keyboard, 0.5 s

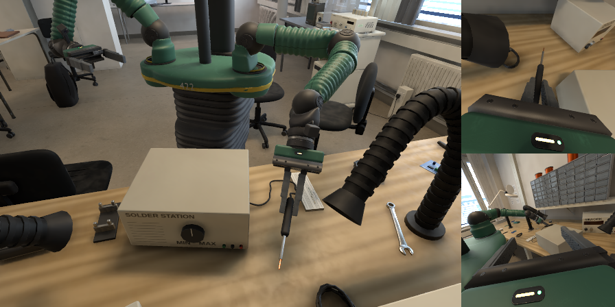R -407 230 824, 84 7 -54, -54 -2 -84, 110. L 129 445 388, -22 69 -69, -95 0 30, 17. Base. Camera 1288, -1 59 81, 100 1 0

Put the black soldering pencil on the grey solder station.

L> a60 r71 w64 k3 e10 j1 x17
